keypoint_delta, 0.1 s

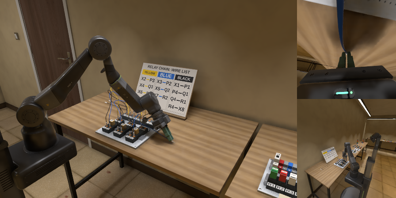R 81 652 996, 45 81 -38, 41 20 89, 5. Base. Camera 677, -2 39 92, 100 5 0

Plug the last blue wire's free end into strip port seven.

R500484501502501503499499495 B500500500
